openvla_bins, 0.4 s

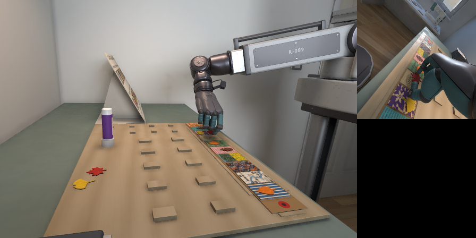R 106 47 670, -5 97 25, 25 26 -93, 9, tips 17 27 104, 17 68 106, 7 33 73, -8 29 66, -17 31 58. Base. Camera 1100, 5 -97 -26

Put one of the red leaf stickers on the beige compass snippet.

130 130 129 128 123 126 0 128 128 128 128 127 128 128 128 128 128 128 128 128 128 128 128 128 128
